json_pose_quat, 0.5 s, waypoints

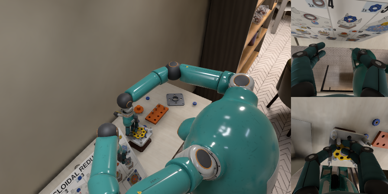R 433 65 111, -5 -8 -100, 26 -96 7, 12, tips 0 -16 145, 12 15 147, -12 11 145. L 313 322 219, -1 0 -100, 0 -100 0, 73, tips 0 46 146, 12 -44 147, -12 -45 147. Base. Camera -83 642 1082, 43 -59 -69, -82 -58 -2
{"right": {"position": [0.433, 0.065, 0.111], "rotation": [0.038, 0.990, 0.132, -0.033], "gripper": 0.012, "thumb": [0.000, -0.016, 0.145], "index": [0.012, 0.015, 0.147], "middle": [-0.012, 0.011, 0.145]}, "left": {"position": [0.313, 0.322, 0.219], "rotation": [0.001, 1.000, -0.001, -0.007], "gripper": 0.073, "thumb": [0.000, 0.046, 0.146], "index": [0.012, -0.044, 0.147], "middle": [-0.012, -0.045, 0.147]}, "base": [0.000, 0.000, 0.000]}

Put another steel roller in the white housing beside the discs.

{"right": {"position": [0.435, 0.044, 0.144], "rotation": [0.040, 0.976, 0.210, -0.030], "gripper": 0.023, "thumb": [0.000, -0.021, 0.146], "index": [0.012, 0.020, 0.147], "middle": [-0.012, 0.019, 0.147]}, "left": {"position": [0.313, 0.322, 0.218], "index": [0.012, -0.045, 0.147], "middle": [-0.012, -0.044, 0.147]}}
